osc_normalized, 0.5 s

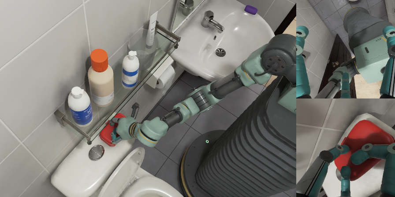R 390 -584 860, 0 -70 -71, 0 71 -70, 9, tips 0 0 146, 16 9 109, -17 10 108. L 307 87 1505, 0 0 -100, 0 -100 0, 142, tips 0 82 147, 71 -41 147, -71 -41 147. Camera 726 -290 1955, -42 -20 -88, -59 80 10

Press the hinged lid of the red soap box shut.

[-0.002, -0.005, -0.045, 0.030, 0.002, 0.000, 0.86, 0.000, 0.000, 0.000, 0.000, 0.000, 0.000, 0.000, 0.000, 0.000, -0.002, 0.011, 0.000, 0.000, 0.000, 0.000, -1.00, 0.000, 0.000, 0.000, 0.000, 0.000, 0.000, 0.000, 0.000, 0.000]
